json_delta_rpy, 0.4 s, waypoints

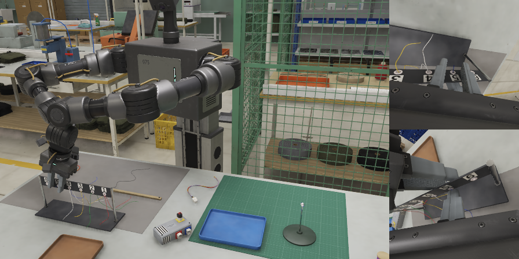R 554 -106 909, 54 45 -71, 21 -89 -41, 0. L 587 -90 916, 9 -30 -95, 27 -91 31, 28. Base. Camera 1154 894 1537, -75 -54 -38, -58 82 -3

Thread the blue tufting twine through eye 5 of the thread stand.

{"right": {"position": {"x": 0.0, "y": 0.2, "z": 0.0}, "grip": 0.11}, "left": {"position": {"x": -0.1, "y": 0.0, "z": 0.1}, "grip": 0.00}}
